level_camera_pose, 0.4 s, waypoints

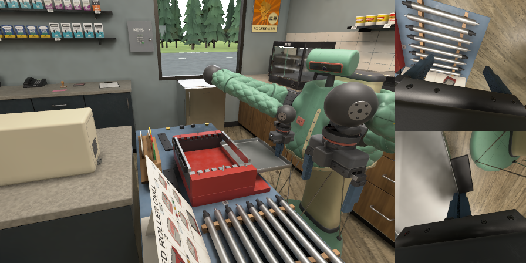R 408 535 950, -2 100 0, 96 2 28, 3. L 303 330 414, 0 100 0, 28 0 -96, 110. Base. Camera 613, 0 40 92, 100 0 0
R602634487498600500596502528003 L576582354500600500528500404110 B500500500

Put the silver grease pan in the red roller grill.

R577634481496600500596504527000
